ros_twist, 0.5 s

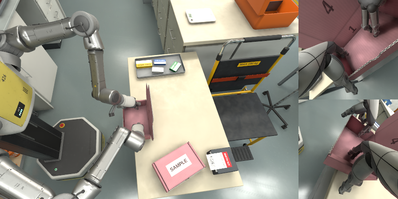R 634 -155 784, 1 -12 -99, 13 98 -12, 100, tips 9 -10 133, 25 113 135, 6 101 135, -11 45 73. L 596 34 802, -18 25 -95, -98 -1 18, 104, tips 9 10 133, 26 -111 135, 5 -113 136, -11 -43 70. Base. Camera 671 -430 1728, 6 48 -88, 99 -12 0

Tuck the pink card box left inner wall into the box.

right_twist: {linear: {x: -0.001, y: 0.000, z: 0.000}, angular: {x: 0.00, y: 0.00, z: 0.00}}
right_gripper: {position: 0.104}
right_thumb: {thumb_x: 0.000, thumb_y: 0.000, thumb_z: 0.000}
right_index: {index_x: 0.002, index_y: 0.001, index_z: 0.000}
right_middle: {middle_x: -0.002, middle_y: 0.003, middle_z: -0.003}
right_ring: {ring_x: 0.000, ring_y: -0.003, ring_z: -0.003}
left_twist: {linear: {x: 0.000, y: 0.000, z: 0.000}, angular: {x: 0.00, y: 0.00, z: 0.00}}
left_gripper: {position: 0.104}
left_thumb: {thumb_x: 0.000, thumb_y: 0.000, thumb_z: 0.000}
left_index: {index_x: 0.000, index_y: 0.000, index_z: 0.000}
left_middle: {middle_x: 0.004, middle_y: -0.002, middle_z: -0.001}
left_ring: {ring_x: 0.000, ring_y: 0.000, ring_z: 0.002}
cmd_vel: {linear: {x: 0.000, y: 0.000}, angular: {z: 0.000}}
